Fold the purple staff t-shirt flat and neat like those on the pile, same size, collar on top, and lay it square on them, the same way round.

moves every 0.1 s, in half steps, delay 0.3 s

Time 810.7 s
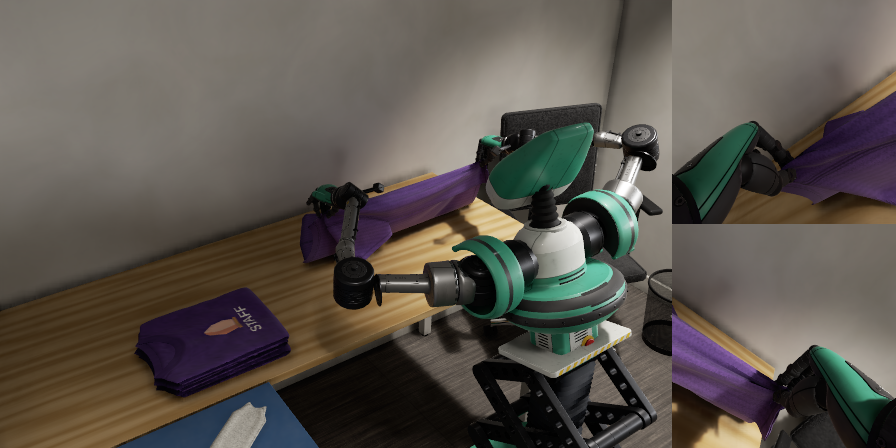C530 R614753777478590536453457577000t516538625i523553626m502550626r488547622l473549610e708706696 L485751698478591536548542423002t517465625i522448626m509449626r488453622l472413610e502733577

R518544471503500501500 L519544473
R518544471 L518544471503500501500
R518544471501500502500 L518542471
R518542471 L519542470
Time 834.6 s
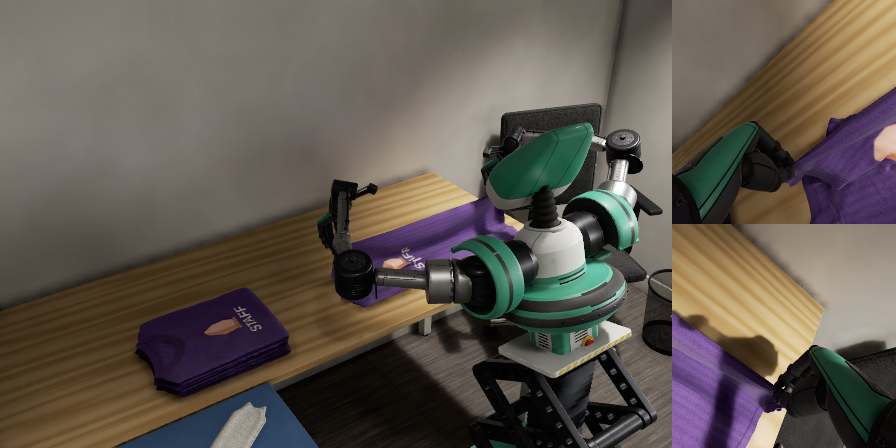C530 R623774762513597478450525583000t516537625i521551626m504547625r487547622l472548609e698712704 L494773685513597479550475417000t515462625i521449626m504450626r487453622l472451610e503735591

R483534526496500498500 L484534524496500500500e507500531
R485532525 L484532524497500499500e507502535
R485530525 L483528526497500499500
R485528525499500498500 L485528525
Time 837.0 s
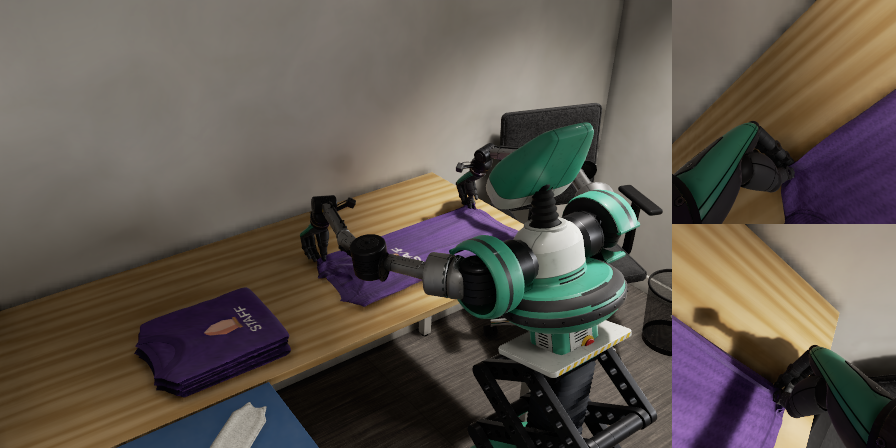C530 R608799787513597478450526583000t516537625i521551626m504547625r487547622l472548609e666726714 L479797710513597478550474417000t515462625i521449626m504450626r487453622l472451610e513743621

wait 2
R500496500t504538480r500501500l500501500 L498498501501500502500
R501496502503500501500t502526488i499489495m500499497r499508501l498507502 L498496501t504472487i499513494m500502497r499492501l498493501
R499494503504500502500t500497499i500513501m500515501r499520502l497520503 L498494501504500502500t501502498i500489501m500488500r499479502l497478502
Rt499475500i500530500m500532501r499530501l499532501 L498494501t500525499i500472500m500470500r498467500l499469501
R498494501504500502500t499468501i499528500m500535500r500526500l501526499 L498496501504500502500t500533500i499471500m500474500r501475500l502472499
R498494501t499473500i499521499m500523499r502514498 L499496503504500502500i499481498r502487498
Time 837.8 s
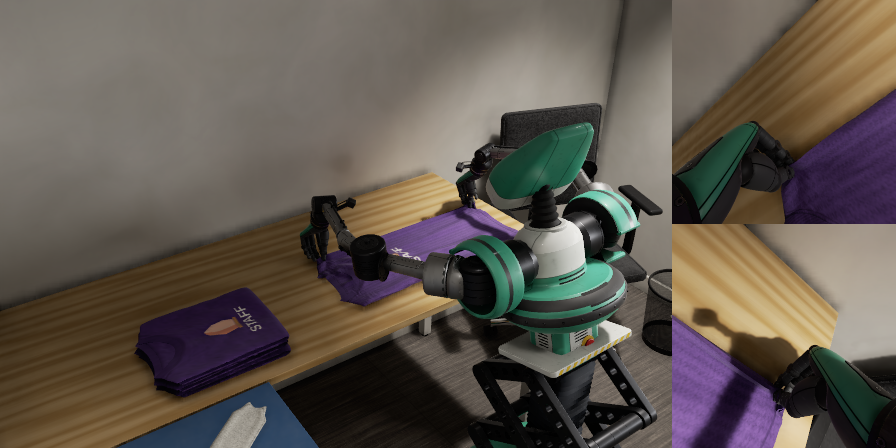C530 R608798787513597479450525583000t516538624i522552626m504549625r487551622l471553610e666726714 L479797710513597478550475417000t515461625i522447626m504448626r487449622l471447610e513743621

R498494501504500502500t500489500i499509499r502510498l503509498 L501496502t500512500i499490499m500491500r502492499l502492498
R498496501t500498500i500504499r501506499 L501494502503500501500t500502500
R498496501504500502500 L499494503504500502500i500497500m500496500
R498496501 L498494501504500502500
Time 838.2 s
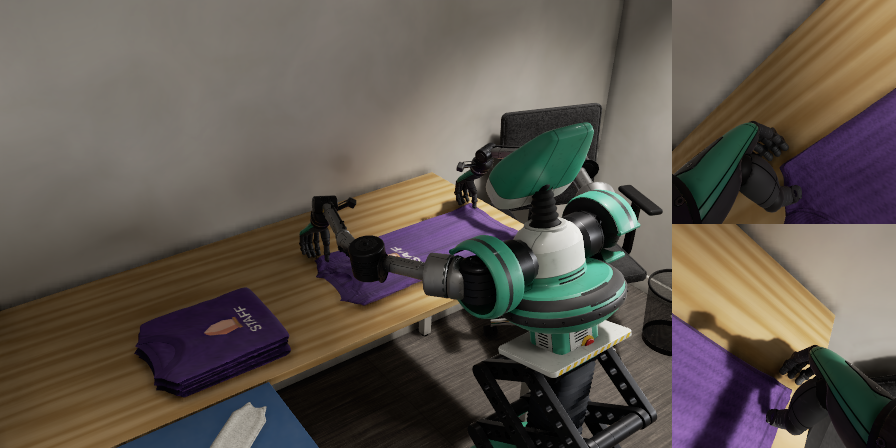C530 R608797788511597481450522584058t515510624i521582626m504584625r487579622l471582610e668725714 L478796711511598481550478416056t515491624i521420626m504420625r487421622l472416610e512743620

R501496502504500502500 L498496501504500502500
R499494503 L498496501
R499494503504500502500 L499496503503500501500
L499496503504500502500
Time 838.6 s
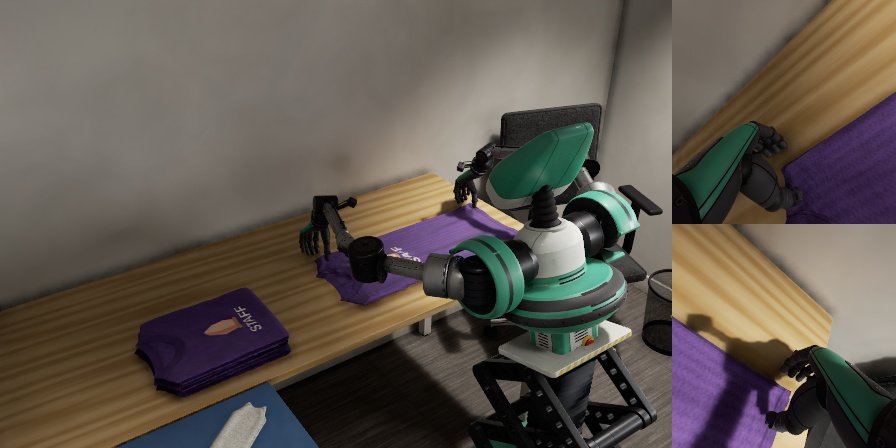C530 R607797788510598483449520584060t515509625i521585625m504585625r488585622l473587609e669725714 L478795711510598483550481416060t515491624i521416625m504416626r488416622l472413609e512743619

R500496500504500502500 L498496501504500502500
R498494501504500502500 L500494500504500502500
R499486503505500504500 L499486503507500503500
R498478501508500505500 L499478503508500505500
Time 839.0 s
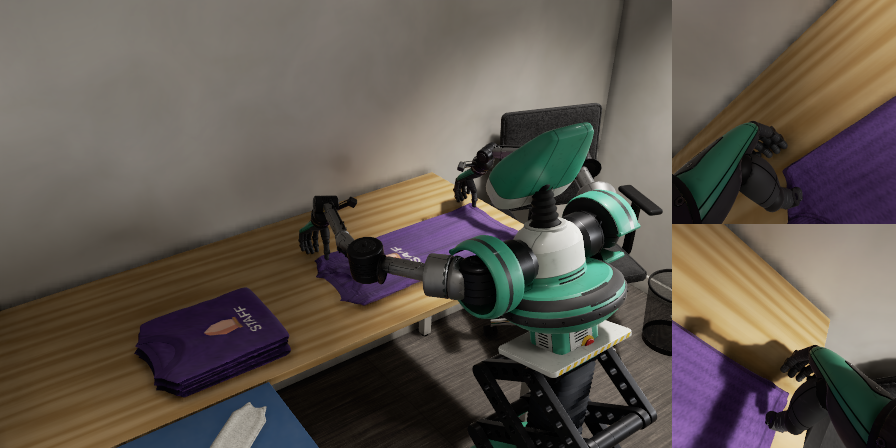C530 R607796789509598485449517584060t515509625i521585625m504585625r488585622l473587609e669724714 L478795712508599485551483416060t515491624i521416625m504415626r488416622l472413609e511743618

R501468497508500505500 L500468500508500505500e490484483
R504462495508500505500 L504460495508500505500
R508454490510500505500 L505452490510500505500
R511448487511500507500 L509448488513500506500
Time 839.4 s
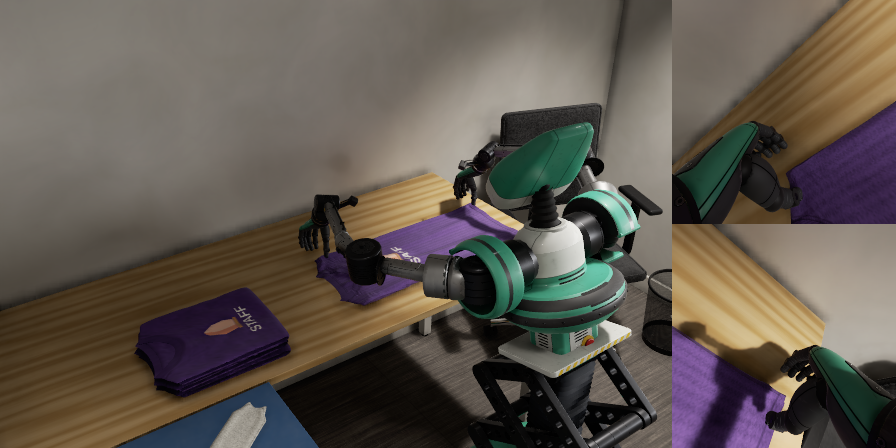C530 R606793790506599490449512585060t515509625i521585625m504585625r488585622l473587609e671723713 L478792713506599489551488415060t515491624i521416625m504415626r488416622l472413609e510743616

R510446482511500507500 L509446483513500506500
R510452482509500507500 L510452482510500505500
R506470487 L507470489
R504488495
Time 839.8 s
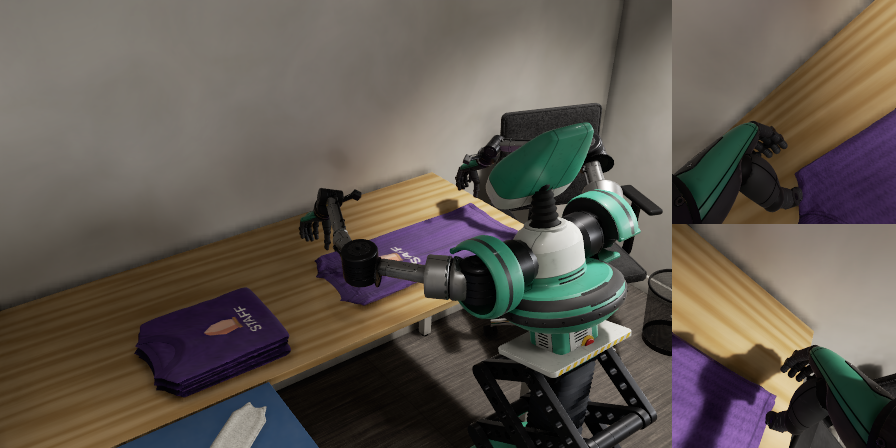C530 R608784788502600497448504586060t515509625i521585625m504585625r488585622l473587609e678717712 L479782711502600497552497414060t515491624i521416625m504415626r488416622l472413609e507739609

L500498500
hold
hold
hold
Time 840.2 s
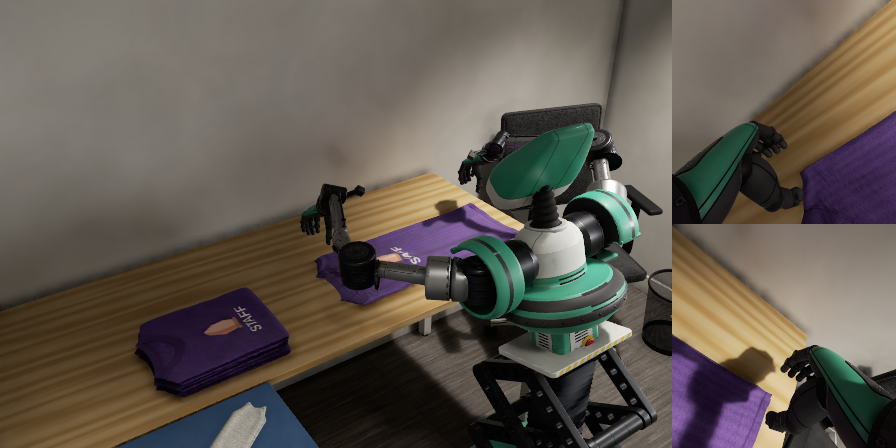C530 R609779786500600500448500586060t515509625i521585625m504585625r488585622l473587609e684714710 L480777709500600500552500414060t515491624i521416625m504415626r488416622l472413609e505738605

hold
R499498498
hold
hold
hold
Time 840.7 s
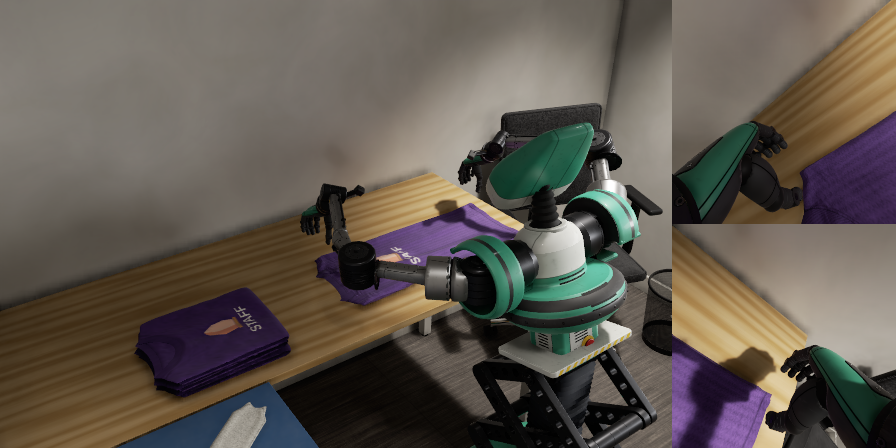C530 R609779786500600499448500586060t515509625i521585625m504585625r488585622l473587609e684714710 L480777709500600500552500414060t515491624i521416625m504415626r488416622l472413609e505738604

B500500501
B499496507
L500500500 B496488518
B492479532
B490470545
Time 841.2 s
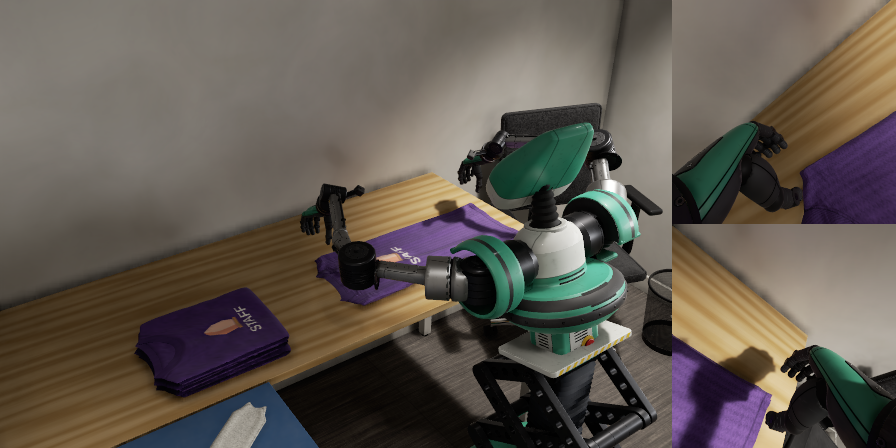C530 R608778786500600499448500586060t515509625i521585625m504585625r488585622l473587609e684714710 L479777709500600500552500414060t515491624i521416625m504415626r488416622l472413609e505738604

B488462556
B486455565
B485450573
B485446579
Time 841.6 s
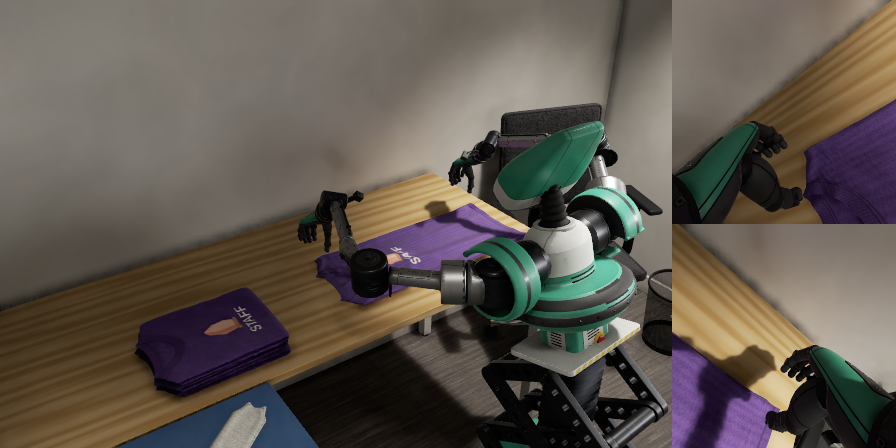C530 R599778785500600500440500580060t515509625i521585625m504585625r488585622l473587609e682714715 L478777696500600500560500420060t515491624i521416625m504415626r488416622l472413609e512738596

B484444582
B484444582
B484446580
B485448576
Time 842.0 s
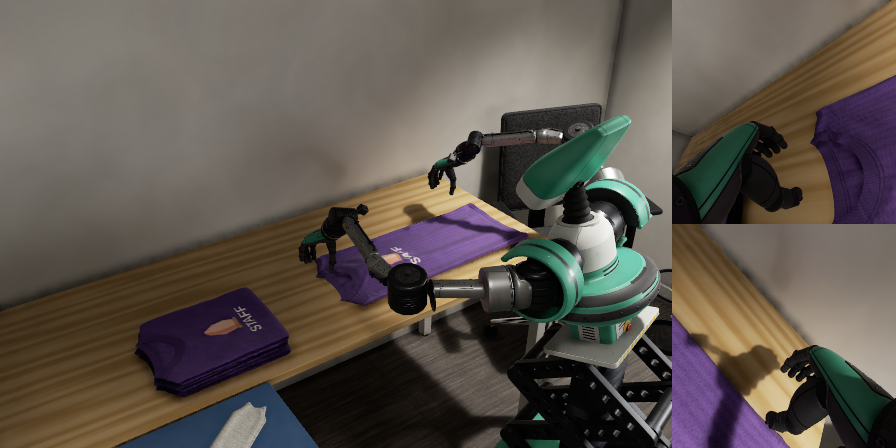C530 R581778780500600499425500566060t515509625i521585625m504585625r488585622l473587609e676714729 L481777668500600500575500434060t515491624i521416625m504415626r488416622l472413609e534738579

B486453570
B488459561
B490467550
B492475537
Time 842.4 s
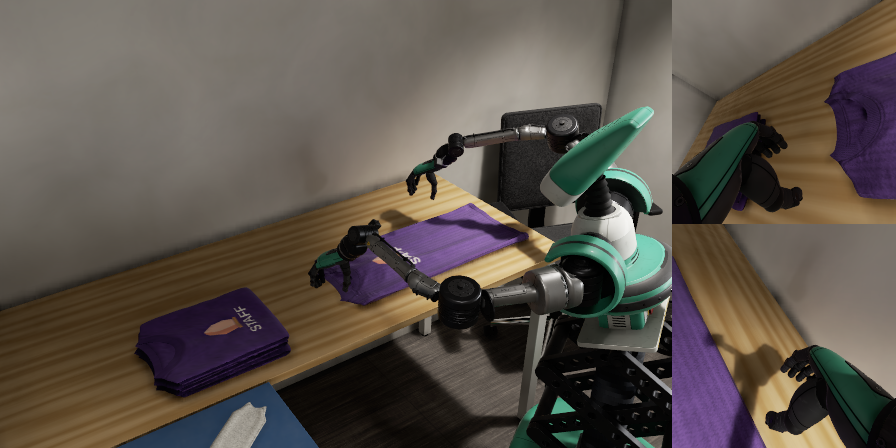C530 R563778771500600499412500548060t515509625i521585625m504585625r488585622l473587609e667714742 L490777640500600500588500452060t515491624i521416625m504415626r488416622l472413609e562738564

B494484524
B497493511
hold
hold
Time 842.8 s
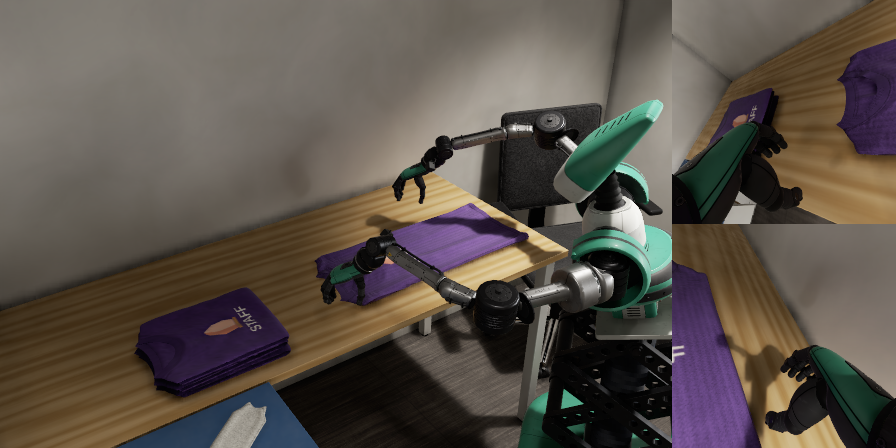C530 R553778764500600499407500536060t515509625i521585625m504585625r488585622l473587609e659714750 L498777625500600500593500464060t515491624i521416625m504415626r488416622l472413609e581738558

hold
hold
hold
R501500497500496500500t500498500i500502500m500501500r500502500l500502500 L514496512500496500500t500502500i500498500m500498500r500498500l500499500
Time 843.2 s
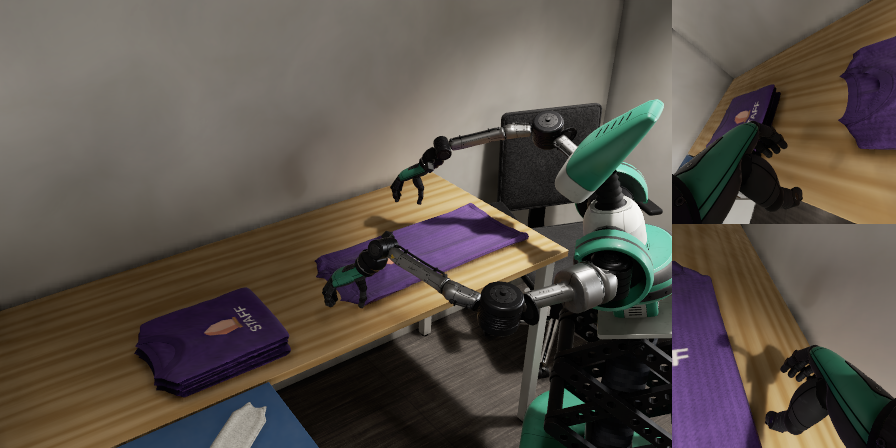C530 R552778763500600500406500535060t515509625i521585625m504585625r488585622l473587609e658714750 L498777623500600500594500465060t515491624i521416625m504415626r488416622l472413609e584738557

R498500492500492500500 L526496524500492500500
R497502490500488500500m500501500 L535494535500488500500l500498500
R497502490500486500500 L540492539500486500500
R497502490500484500500 L546492545500484500500
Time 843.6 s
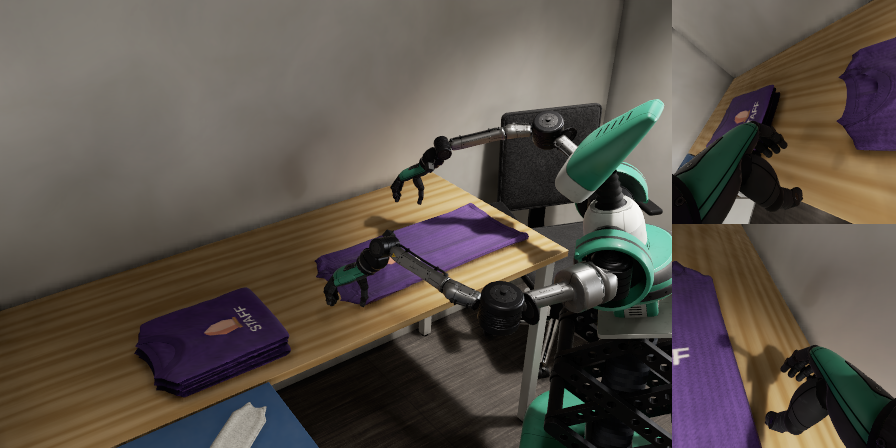C530 R552778763500600499406500533062t515508625i521586625m504585625r488586622l473589609e658714750 L500777625500600500594500466062t515492624i521415625m504414626r488415622l472412609e584738557

R496502489501484502500 L549494547500482500500
R496504489501482502500 L552496553500482500500
R495506487500480500500 L556496555500482500500e493490523
R495508487500480500500 L558498558500480500500
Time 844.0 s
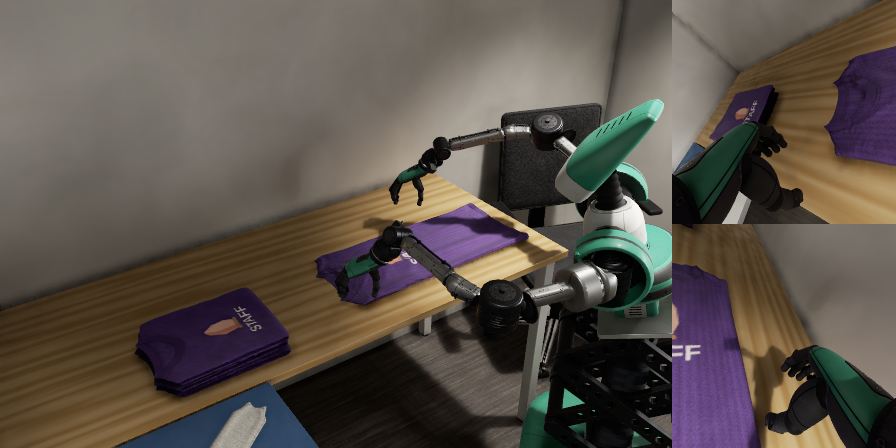C530 R551779761500600500403501524064t515507625i521586625m504586625r488587622l473589609e658715751 L508776633500600500597500476064t515493624i521414625m504414626r488414622l472411609e583737558

R495508484500480500500 L560498562500480500500
R495510484500478500500 L563502562500478500500
R495510484500478500500 L566504563500478500500
R495512484500478500500 L566508563502478499500e490496557
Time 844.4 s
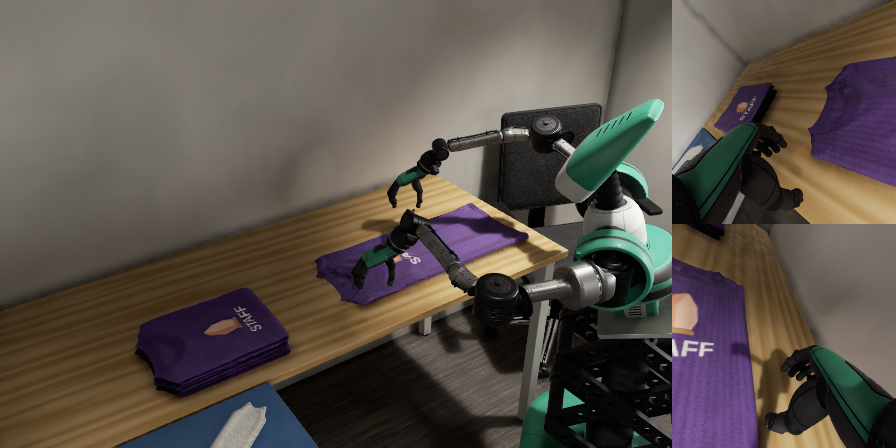C530 R550780758500600500401500510064t515507625i521586625m504586625r488587622l473589609e657717751 L520775644500600500599500490064t515493624i521414625m504414626r488414622l472411609e582736563

R493510485500478500500 L567508565502478499500
R492512484500478500500 L567510565500478500500
R494514483500478500500 L568514567500478500500
R494514483500476500500 L565516566500478500500
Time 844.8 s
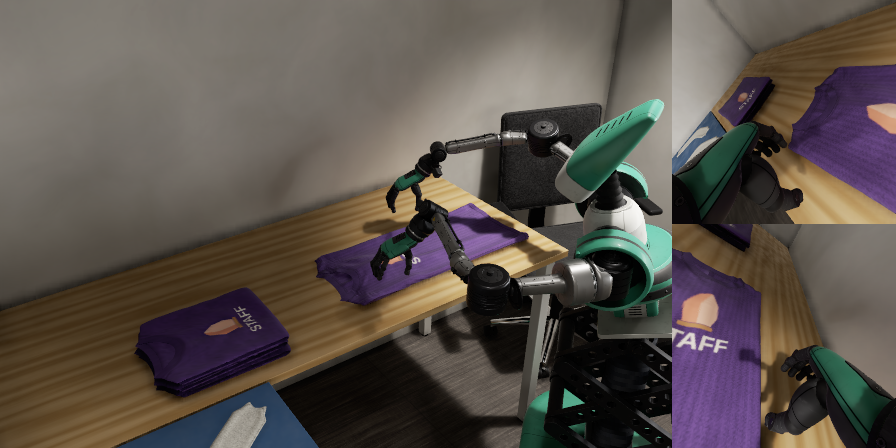C530 R549783755500600500400500495064t515507625i521586625m504586625r488587622l473589609e656720751 L533777656500600500600500505064t515493624i521414625m504414626r488414622l472411609e580736573

R495512484500478500500 L564518564500478500500e505504579
R495514484500478500500e486508492 L565520561500478500500e510504578
R495512487498480501500e486506492 L562520561500478500500e513496576
R493514485500480500500 L560522557500480500500e516486574
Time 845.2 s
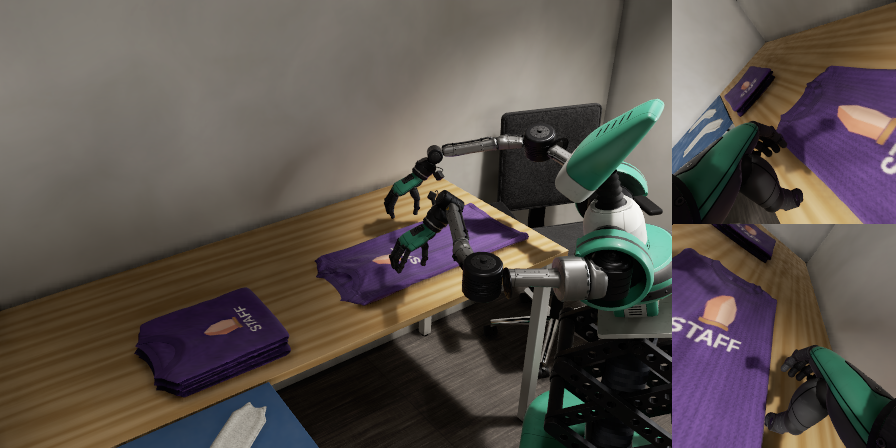C530 R547786752500600500402500478064t515507625i521586625m504586625r488587622l473589609e653724750 L546779669500600500598500521064t515493624i521414625m504414626r488414622l472411609e579737587

R495514487500480500500 L556522555500482500500e520476572
R495512487501480502500 L555522553502482499500e523480570
R497514488500482500500 L551522551502482499500e527494568
R497510488500484500500 L547522547500484500500e528508562
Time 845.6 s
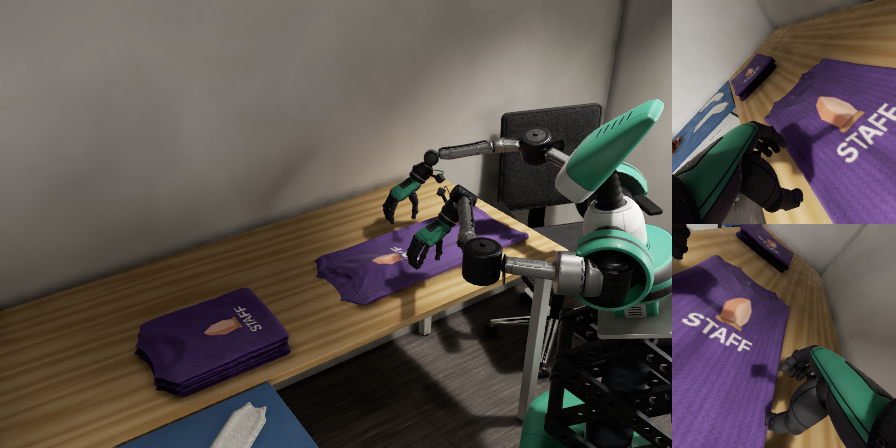C530 R546789749500600500406500465064t515507625i521586625m504586625r488587622l473589609e650726749 L558784681499600500594501535064t515493624i521414625m504414626r488414622l472411609e582737603

R496510489500486500500 L544520542500486500500e528514555
R496508489500488500500e487502489 L539520535500488500500e526516547
R496508493500490500500e487496489 L533516532500490500500e526512540
L520510518500494500500
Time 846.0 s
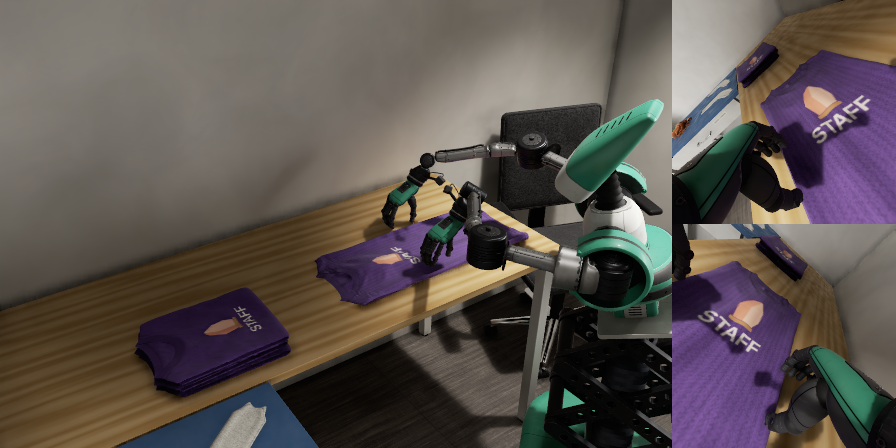C530 R545791747500600500412500453064t515507625i521586625m504586625r488587622l473589609e647729747 L568789691500600500589501546064t515493624i521414625m504414626r488414622l472411609e587735617

L509504507
hold
hold
hold
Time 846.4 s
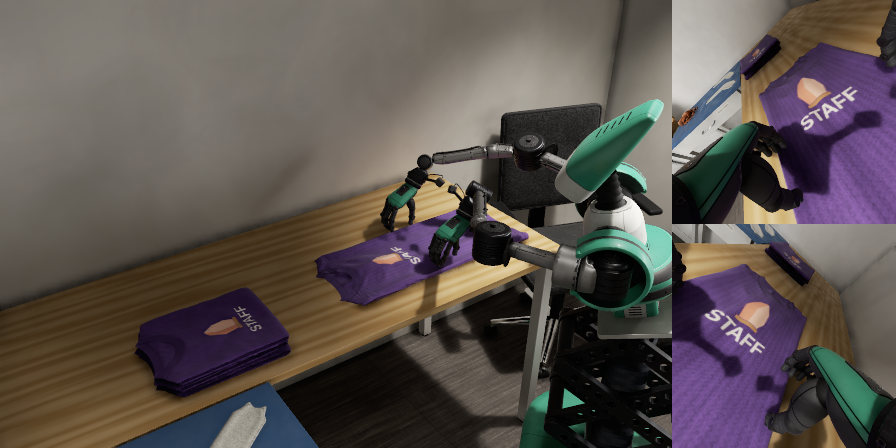C530 R544792746500600500414500448064t515507625i521586625m504586625r488587622l473589609e644729745 L574792696500600499586501552064t515493624i521414625m504414626r488414622l472411609e592737625

R502506499 L500504500
R502512499 L500510500
R502518499e496500498 L500516500
R500520500e495498496 L500518500
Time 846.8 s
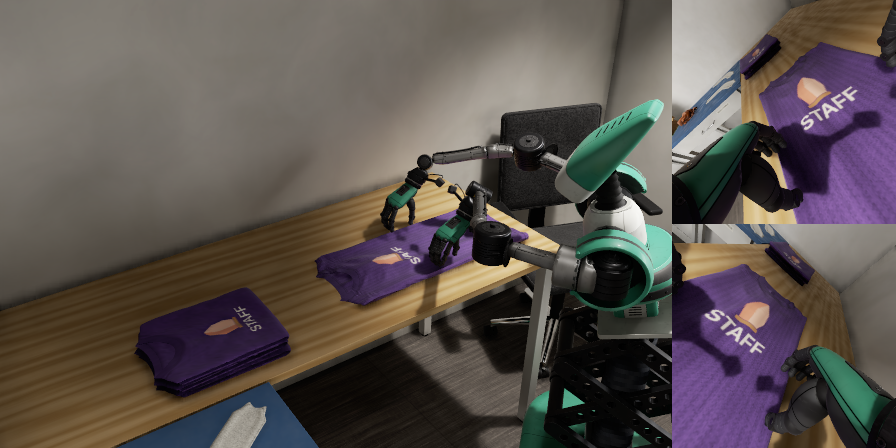C530 R544792745500600500414500448064t515507625i521586625m504586625r488587622l473589609e644729746 L574792696500600500586500552064t515493624i521414625m504414626r488414622l472411609e592737625

R502520499e493500497 L500520500
R502520499e493502497 L502520499
R499518498e495502496 L502516499
R501516497e496504498 L502514499
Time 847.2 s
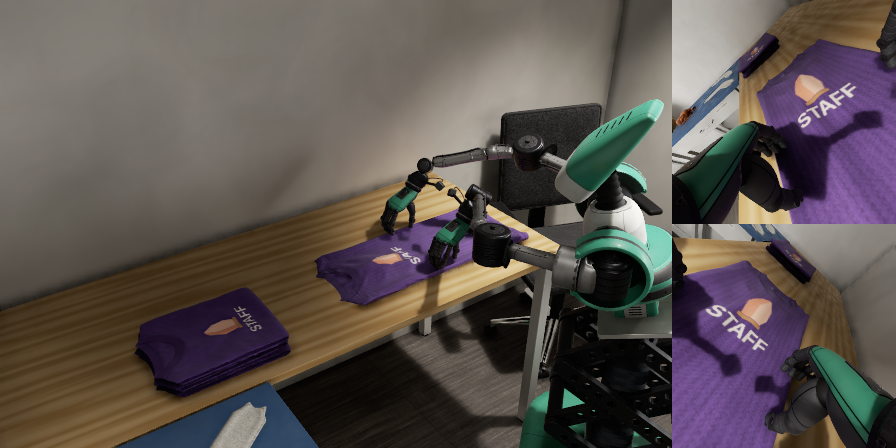C530 R545796745500600500414500448064t515507625i521586625m504586625r488587622l473589609e644730745 L574795696500600500586500552064t515493624i521414625m504414626r488414622l472411609e592739625

R502510499e497502499 L500508500
hold
hold
hold
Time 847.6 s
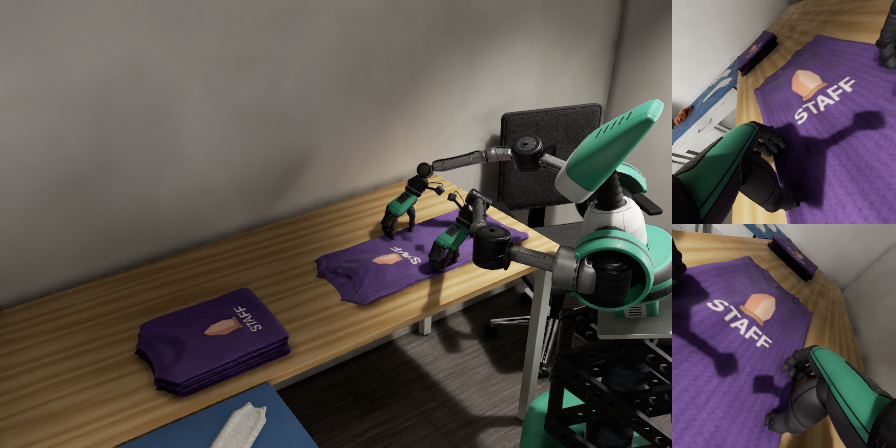C530 R545800745500600500414500448064t515507625i521586625m504586625r488587622l473589609e643730745 L574799696500600500586500552064t515493624i521414625m504414625r488414622l472411609e592741625

R500502500m501501500 L500504500
R500504500t501500499
R500506500 L500506500
R500508500 L500508500
hold
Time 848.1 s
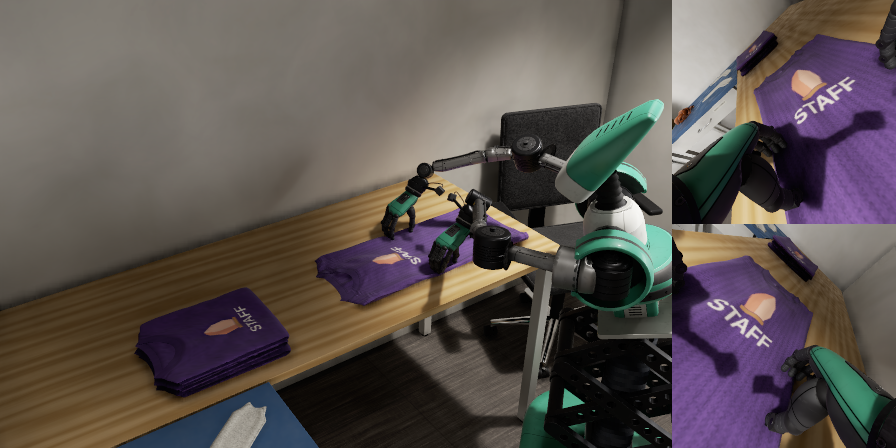C530 R545800745500600500414500448064t515507625i521587625m504586625r488587622l473589609e643730744 L574799696500600500586500552064t515493624i521414625m504414625r488414622l472411609e592741625

Ri500499500
hold
Rt501500501m500501501
Lm500501500
Rt501507500i500494500m500495500r500495500l500497500 Lt500494500i500505500m500505500r500505500l500504500
Rt500505500
Rt500505500i500494500m500495500r500495500l500497500 Li500505500m500505500l500504500
Rt500505500i500495500m500495500r500495500l500496500 Lt500495500i500505500m500505500r500505500l500504500
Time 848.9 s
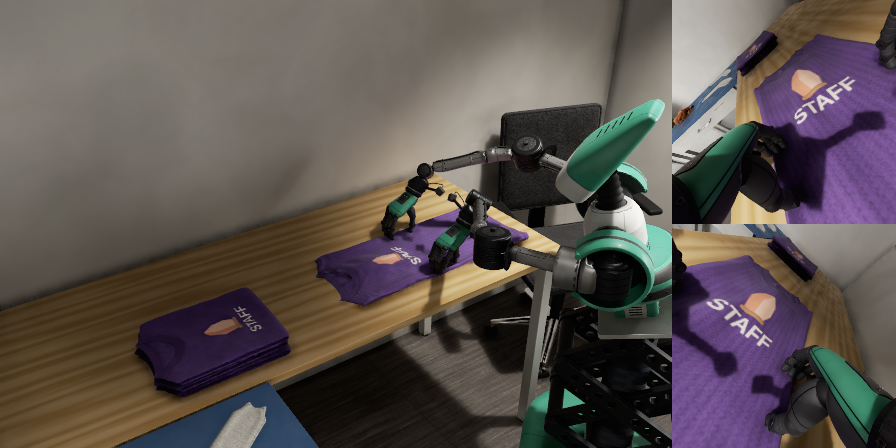C530 R545800745499600500414499448064t515507624i521586625m504586625r488586622l473589609e643730744 L574799696500600500586500552064t515492624i521414625m504414625r488414622l472411609e592741625

Ri500495500m500495500r500495500 Lt500495500i500505500m500505500r500505500l500504500
Rt500505500i500495500m500495500r500495500l500497500 Li500505500m500505500r500505500l500504500
Rt500505500i500495500m500495500r500495500l500497500 Lt501495500i500505500m500505500r500505500l500504500
Rt500505500i500495500m500495500r500495500 Li500505500m500505500r500506500l500504500
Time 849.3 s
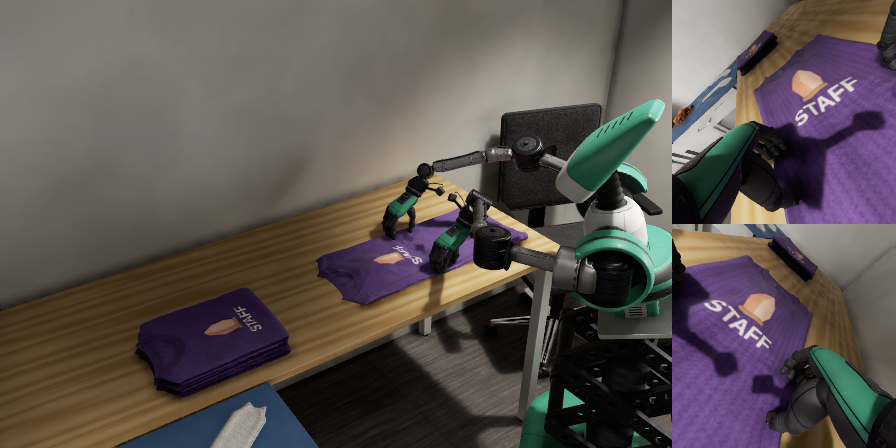C530 R545800745500600500414500448055t515511624i521580625m504580625r488580622l473583610e643730744 L574799696500600500586500552055t515489624i521419625m504419625r488420622l472417609e592741625

Rt501505500i500495500m500495500r500495500l500497500 Lt501495500i500505500m500505500r500506500l500504500
Rt501505500i500495500m500495500r500495500l500497500 Lt500495500i500505500m500505500r500506500l500504500
Rt501505500i500495500m500495500r500495500 Lt500495500i500505500m500505500r500506500l500504500
Rt500505500i500495500m500495500r500495500l500497500 Lt500495500i500506500m500505500r500506500l500505500
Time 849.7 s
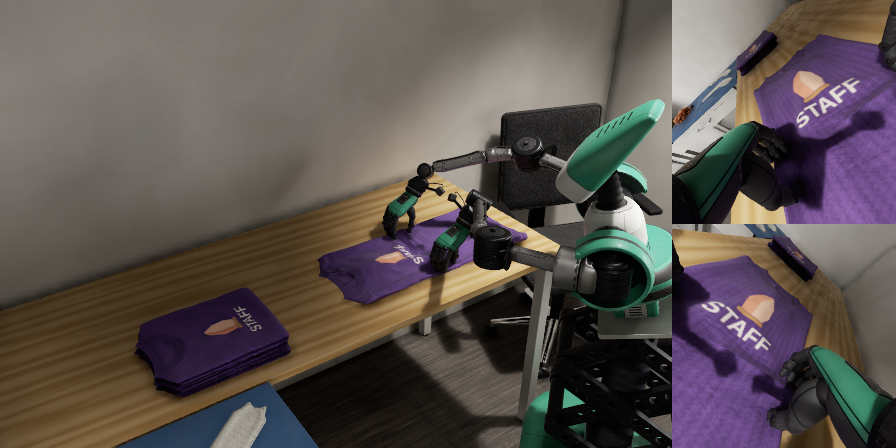C530 R545800745500600500414500448047t514513624i521575625m504575625r488573622l473580610e643730744 L574799696500600500586500552048t515487624i521424626m504424625r488427622l472423609e592741625

Rt500505500i500495500m500495500r500495500l500497500 Lt500495500i500506500m500505500r500506500l500505500
Rt500505500i500495500m500495500r500495500l500497500 Lt501494500i500506500m500505500r500506500l500505500
Rt500506500i500495500m500495500r500495500l500497500 Lt501494500i500506500m500505500r500506500l500505500
Rt500506500i500495500m500495500r500495500l500497500 Lt501494500i500506500m500505500r500506500l500505500
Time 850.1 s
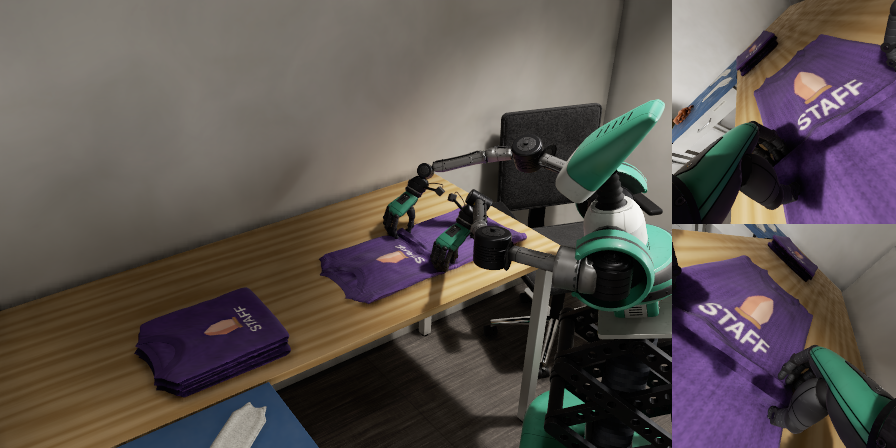C530 R545800745500600500414500448038t515516624i521570625m504569625r488567622l473576610e643730744 L574799696500600500586500552040t514484624i521430626m504429625r488435622l472428609e592741625

Rt500506500i500495500m500495500r500495500l500497500 Lt500494500i500507499m500505500r500506500l500506500
Rt500506500i500494500m500495500r500495500l500496500 Lt500494500i500507499m500505500r500506499l501506500
Rt500507500i500494500m500495500r500495500l500495500 Lt500493500i500506500m500505501r500506499l501506500
Rt501507500i500494500m500495500r500494500l500495500 Lt500493500i500505500m500504500r500506500l500506500
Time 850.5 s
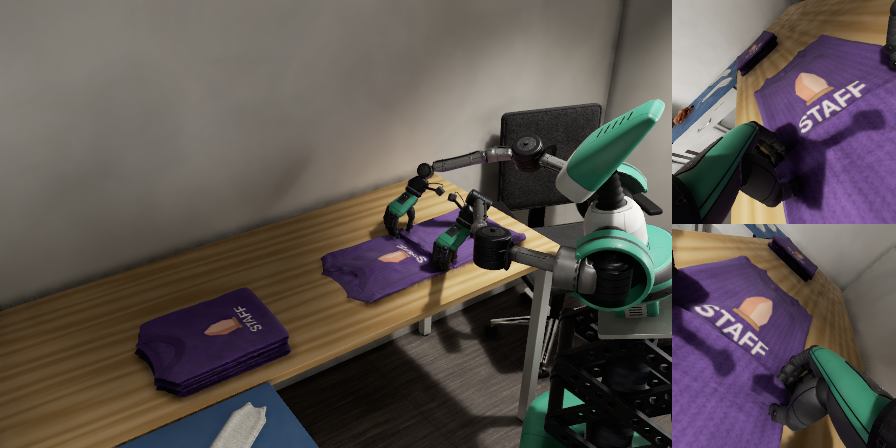C530 R545800745500600500414500448029t515520625i521565626m504564625r488561622l473572610e643730744 L574799696499600500586500552029t515480625i521436626m504435625r488442622l472434609e592741625

Rt501507500i500493500m500495500r500494500l500494500 Lt500492500i500506500m500505500l500506500
Rt501508499i500493499m500494499r500494500l500494500 Lt500491500i500507500m500505500r500505500l500506500
Rt500508499i500492499m500494499r500494500l500494500 Lt501496499i500507499m500505500l500506500
Rt500508500i500493499m500494500l500494500 Li500509499m500506500l500506500
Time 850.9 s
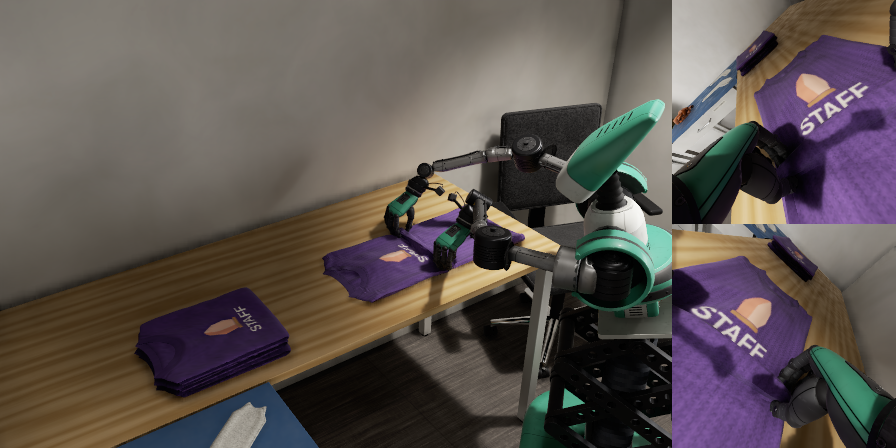C530 R545800745500600500414500448019t515525625i521559626m504558626r488554622l473567610e643730744 L574799696500600500586500552020t515476625i521442626m504440625r488449622l472442610e592741625

Rt500503500i500493499m500495500l500494500 Li500509498m500506500
Ri499493498m500494499l500494500 Lm500506499
Rt500508499i499496499m500498499l500493499 Lt501488498i499505498m500503499
Rt502522494i498491496m500495497l500493499 Lt502473493i498511495m501506497
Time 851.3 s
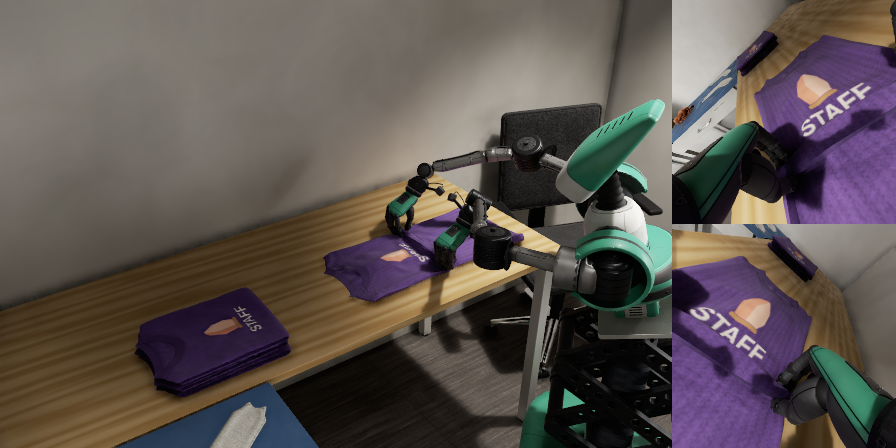C530 R545800745500600500414499448010t515528626i522553626m504553626r488548622l472559610e643730744 L574799696499600500586500552014t515476625i521447626m504446626r488452622l472450610e592741625

Rt504536487i498484493m500492496 Lt504460485i498518491m501509495
Rt505543479i498478489m501489494 Lt505458481i498521490m501511494
Lt505460481i498522489
Rt505541480i497477489m501488494 Lm501512494
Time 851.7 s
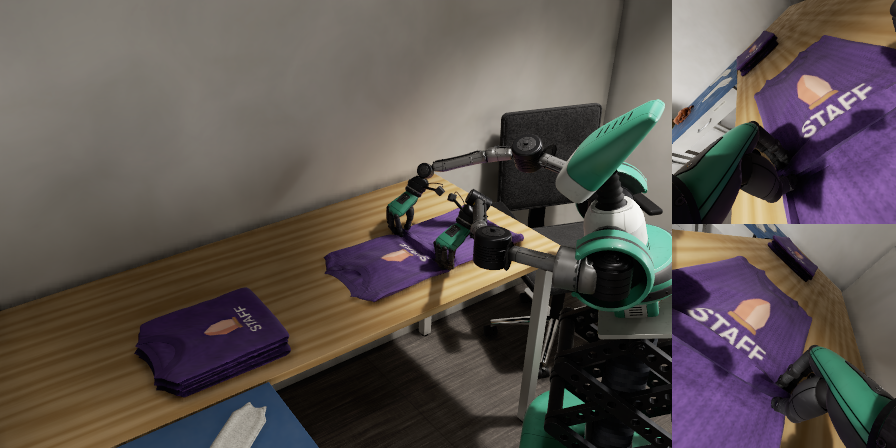C530 R545800745500600500414500448005t515530625i521551626m504551625r488548622l472550609e643730744 L574799696499600500586500552008t515472625i521449625m504448626r488453622l472451610e592741625

Rr500499499 Lt505460481i498523488
Li497524488m502513494
Ri497477489
Lt505459481
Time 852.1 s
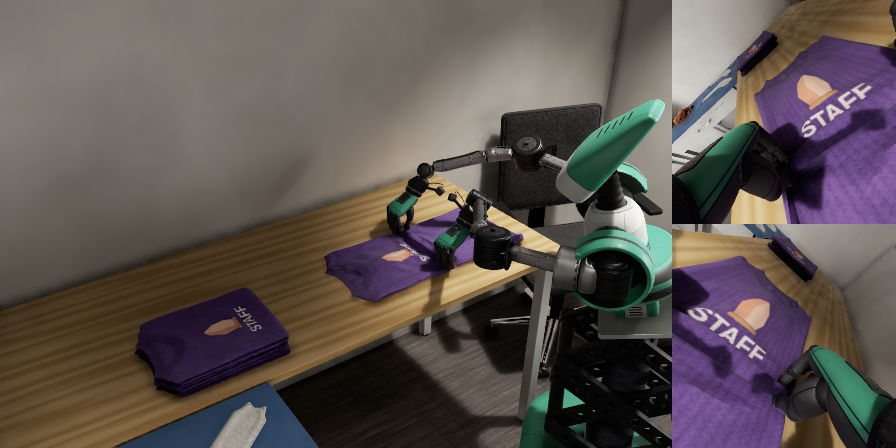C530 R545800745500600500414499448003t515532625i521550626m508551626r488548622l472549609e643730744 L574799696499600500586501552006t515470624i521449626m502449625r487452622l472451610e592741625

hold
hold
Lt505458481m504513494
hold
hold
Lt505458480
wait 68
R501502502 L499502498
R499494503 L499494498
R498484501 L499484498
R500474500 L500476500m504514493
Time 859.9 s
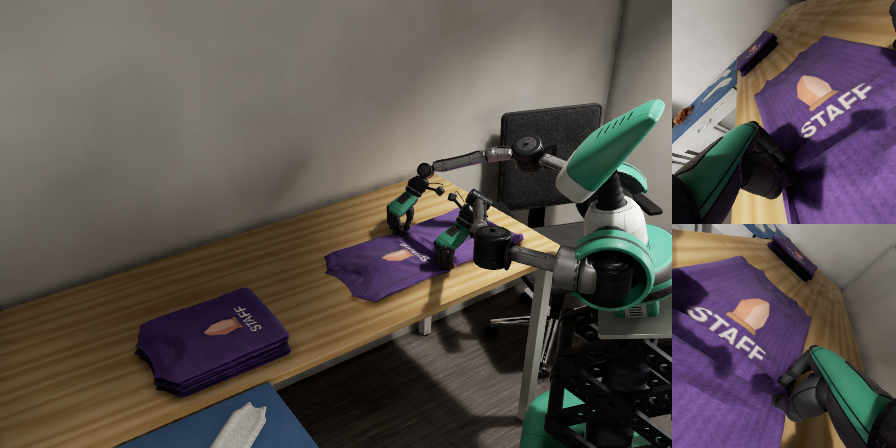C530 R545800745499600500414499448003t515532625i521550625m509551626r487547621l472549609e643730744 L574799696499600500586501552005t515469625i521449626m501450626r488453622l472451610e592741625

R502466499 L502468499
R502464499 L502464499t505458480
R502460499 L500460500
R500458500 L500458500
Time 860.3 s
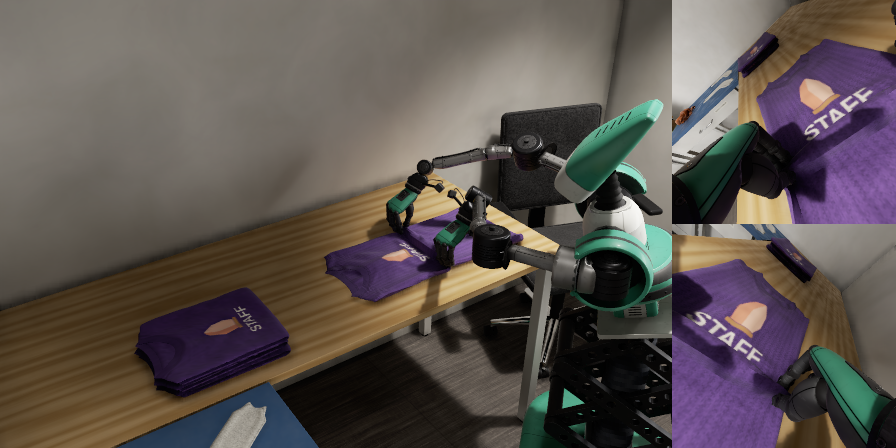C530 R545796745500600500414500448003t515532625i521550625m509551626r487547621l472549609e643729745 L574795696500600500586500552005t515469625i521449626m502450627r488453622l472451610e592740625

R500456500 L501456497
R501454497499500503500e506474499 L501454497499500503500e500472500
R501452497498502504500 L499452498498500504500e503468501
R501450497498502504500 L502452499498502504500e505460504
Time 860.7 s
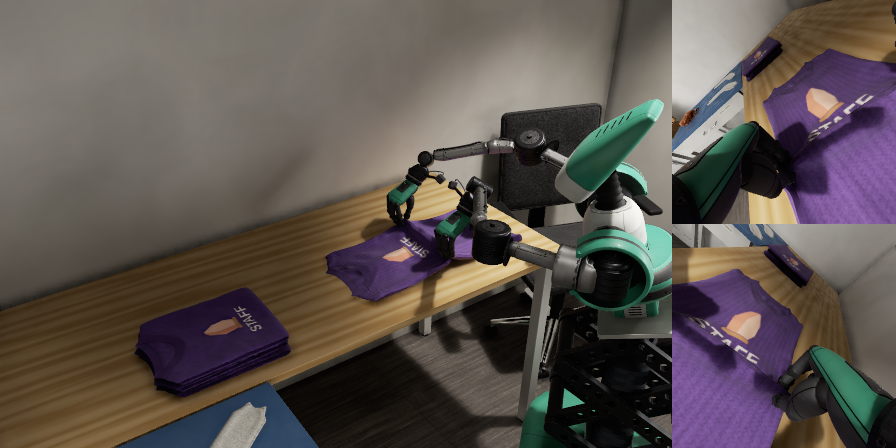C530 R545788745500600500414500448003t515532625i521550625m509551626r487547621l472549609e644725745 L574787696500600500586500552005t515469625i521448626m502449627r488453622l472451610e592736625

R502452499496502505500 L502452499496504505500e507456503
R501450497497504507500 L499450498497504507500e506456499
R501452497495504508500 L499452498495504508500
R500452496495504508500 L500452496495504508500
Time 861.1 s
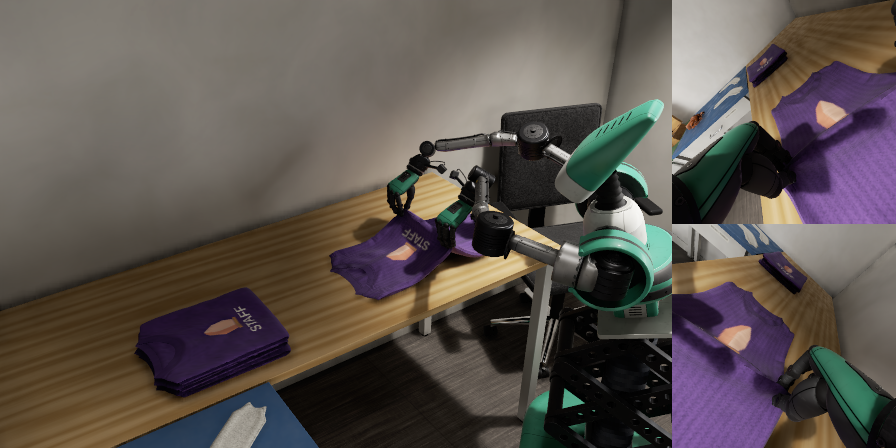C530 R545779745497600498414497449003t515532625i521550626m509551626r487547622l472549609e646720745 L574777696497600498586503551005t515469625i521448626m502449627r488453622l472451610e592730625

R499456498495504508500 L499454498495504508500
R499456498495506508500t505541480m496487493 L498456497496504509500e508468502
R499458498493506509500 L499460498496506509500e509466499
R501462497495504510500 L501462497496506509500e510466501
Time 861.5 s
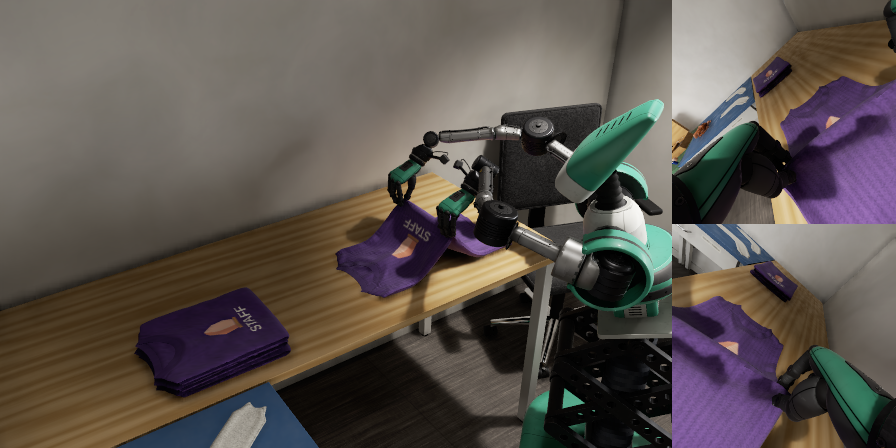C530 R544769744492600496413491452003t515533625i521550626m509552626r487547622l472549609e649717746 L574768695492600495587509548004t515468625i521448626m502449627r488453622l472451610e593723625

R501466497496504509500 L501466497495504508500e509474499
R501470497497504507500 L501470497495504508500e510474501
R501476497496504505500 L499476498497504507500
R499478498497502507500 L499478498499504505500
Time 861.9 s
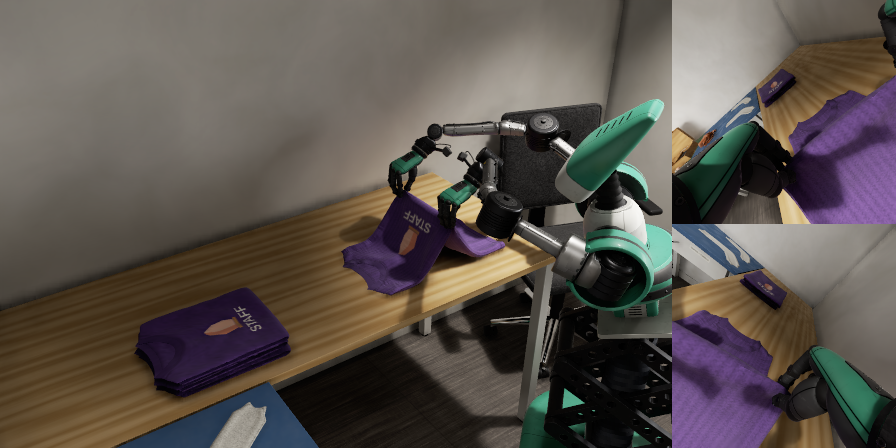C530 R544761744485599493412484455003t515533625i521550626m509552626r487547622l472549609e653714748 L573760695486599493588516544004t515468625i521448626m502449627r488453622l472451610e595716625

L501490497
L499494498498500501500
R500498500
L500500500
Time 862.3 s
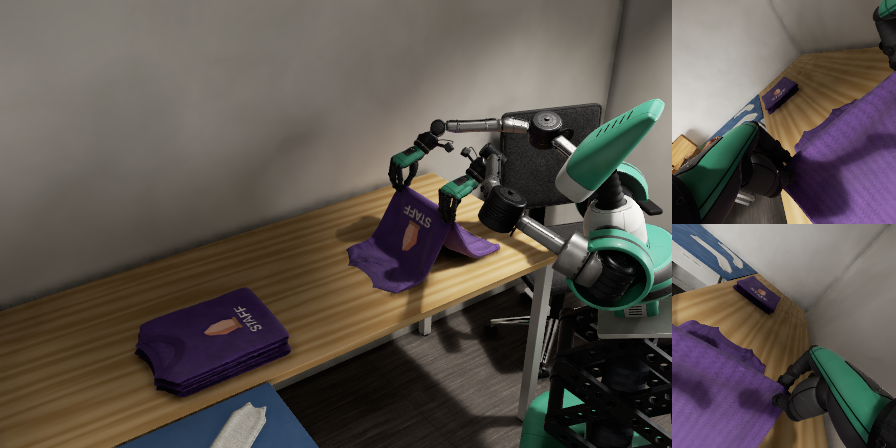C530 R543756743481598491412479458003t515533625i521551626m509552627r487547622l472549609e655713748 L573755694481598491589520542004t515468625i521448626m502449627r488453622l472451610e596712625

hold
hold
hold
hold
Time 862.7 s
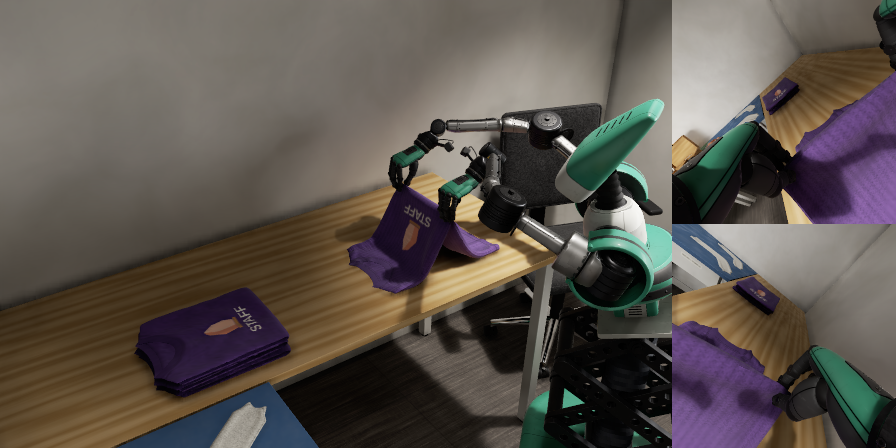C530 R543756743481598491412479458003t515533625i521551626m509552627r487547622l472549609e655713749 L573755694481598491588521542004t515468625i521448626m502449627r488453622l472451610e596712625

hold
R501488497499502503500 L502488499499502503500
R501476497496504505500 L501476497499502505500e509478499
R502464496495504508500 L500462496496504509500e511470496
R502460496496506509500 L500458496496504509500e513468495
R499452494496506512500 L500452496495506510500e515466493
R498448492496506512500e519500508 L499448494496506512500
